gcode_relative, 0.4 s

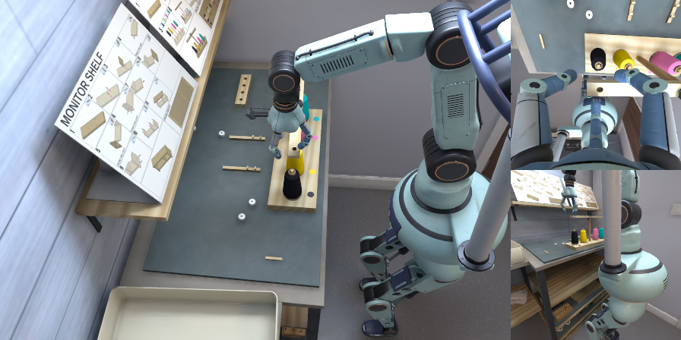R 401 -18 1146, 0 0 -100, -52 -85 0, 62, tips 0 -40 147, 34 20 147, -33 19 146. Base. Camera 366 767 2053, 10 -61 -79, -100 -7 -8

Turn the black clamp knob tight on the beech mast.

G91 G1 X-7.3 Y-50.6 Z7.4 A-0.4 B-0.2 C0.8 S49.9
M100 (thumb) 0.0 7.9 0.0
M100 (index) -6.4 -3.2 0.1
M100 (middle) 7.0 -3.1 0.7
